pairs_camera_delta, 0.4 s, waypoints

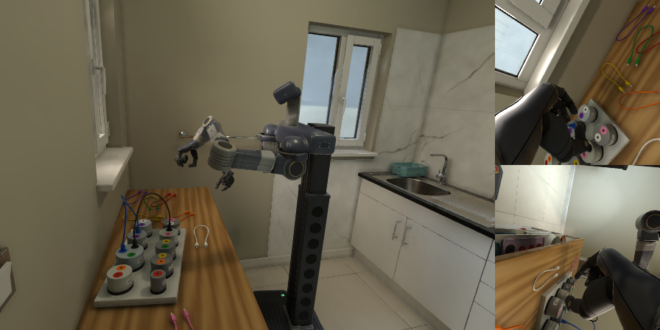R -151 127 1523, -56 66 -50, 78 20 -59, 18, tips 15 24 124, 15 70 125, 6 44 74, -10 41 66, -21 39 60. L -290 15 1296, -8 100 5, 99 9 -8, 11, tips 18 -29 106, 18 -65 108, 6 -43 74, -10 -40 66, -21 -39 59. Base. Camera 1504, 6 -96 -26

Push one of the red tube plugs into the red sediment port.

R: position x=+1 y=+1 z=-6 rotation rx=+0.4 ry=+0.0 rz=+0.1 grip=-1 thumb thumb_x=+0 thumb_y=+0 thumb_z=+0 index index_x=+0 index_y=+0 index_z=+0 middle middle_x=+0 middle_y=+0 middle_z=+0 ring ring_x=+0 ring_y=+0 ring_z=+0 little little_x=+0 little_y=-1 little_z=-1 | L: position x=+1 y=+2 z=-7 rotation rx=+0.4 ry=+0.0 rz=+0.1 grip=+1 thumb thumb_x=+0 thumb_y=+0 thumb_z=+0 index index_x=+0 index_y=+0 index_z=+0 middle middle_x=+0 middle_y=+0 middle_z=+0 ring ring_x=+0 ring_y=+1 ring_z=+0 little little_x=+1 little_y=+0 little_z=+0 | base forward=+2 left=-25 turn_left=-1.7
